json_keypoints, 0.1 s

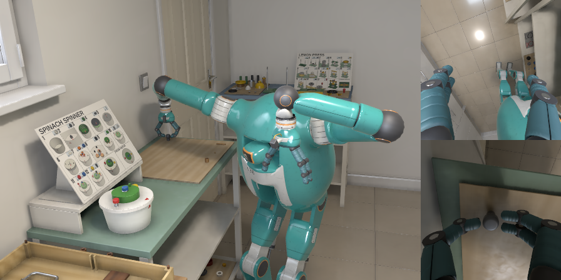R -72 -751 27, -2 -1 -100, -51 86 0, 31, tips 0 -25 130, 12 24 130, -12 24 131. L 390 260 234, 0 0 -100, 0 -100 0, 126, tips 0 75 145, 12 -74 147, -12 -74 147. Base. Camera 1445 889 775, -71 -62 -33, -65 76 -5
{"right": {"points": [-69.7, -750.1, 147.4, -58.4, -773.5, 27.5, -84.7, -729.4, 27.4], "thumb": [0.0, -24.7, 129.5], "index": [11.5, 23.5, 130.4], "middle": [-11.5, 23.9, 130.7]}, "left": {"points": [390.3, 259.6, 354.2, 390.4, 186.5, 234.3, 390.3, 332.6, 234.2], "thumb": [0.0, 75.1, 145.4], "index": [11.5, -74.0, 146.6], "middle": [-11.5, -74.0, 146.6]}, "base": [0.0, 0.0, 0.000]}

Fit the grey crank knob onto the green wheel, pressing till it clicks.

{"right": {"points": [-69.5, -750.1, 147.8, -59.8, -771.2, 27.9, -83.3, -731.9, 27.8], "thumb": [0.0, -20.7, 129.5], "index": [11.5, 19.5, 130.4], "middle": [-11.5, 19.9, 130.7]}, "left": {"points": [390.4, 259.8, 354.1, 390.4, 186.7, 234.2, 390.3, 332.8, 234.1]}, "base": [0.1, 0.2, 0.000]}
